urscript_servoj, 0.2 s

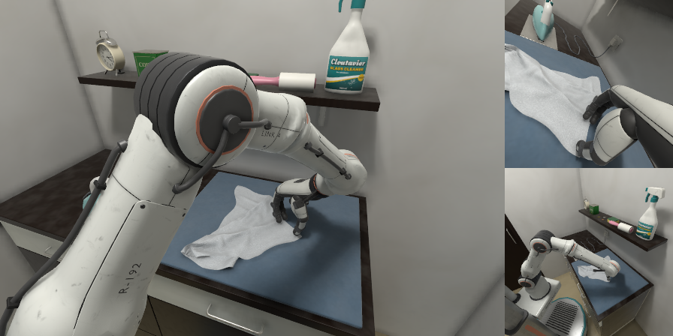R joints 74 32 96 30 65 -128, 353 -513 25, 2 -1 -100, 99 11 2, 49, tips 21 31 177, 34 102 178, 9 102 178, -14 57 94, -30 56 85. Torso joints 495. Camera -129 -153 578, 77 -37 -51, -43 -90 0
servoj([1.2902, 0.5525, 1.6746, 0.5222, 1.1334, -2.2254])
rq_move(163)
set_thumb([0.021, 0.031, 0.177])
set_index([0.034, 0.102, 0.178])
set_middle([0.009, 0.102, 0.178])
set_ring([-0.014, 0.057, 0.094])
set_little([-0.030, 0.056, 0.085])
set_torso([0.495])

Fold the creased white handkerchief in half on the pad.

servoj([1.2903, 0.5563, 1.6763, 0.5262, 1.1289, -2.2291])
rq_move(162)
set_thumb([0.021, 0.032, 0.177])
set_ring([-0.014, 0.057, 0.093])
